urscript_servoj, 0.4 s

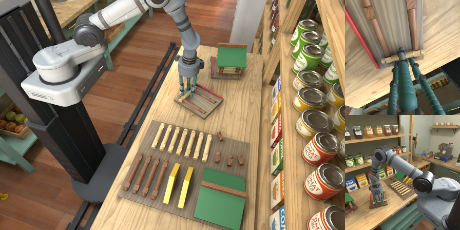R joints -59 33 57 99 -7 28 11, 493 302 37, 0 1 -100, 12 -99 -1, 38. Torso joints 842. Base. Camera 668 -496 814, -20 61 -76, 95 30 -1
servoj([-1.0231, 0.5808, 0.9862, 1.7235, -0.1153, 0.4968, 0.1856])
rq_move(180)
set_torso([0.842])
set_base([0.000, 0.000, 0.0000])

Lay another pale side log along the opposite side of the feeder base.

servoj([-0.9883, 0.5770, 0.9023, 1.7539, -0.1315, 0.5597, 0.1200])
set_base([0.000, 0.000, 0.0001])
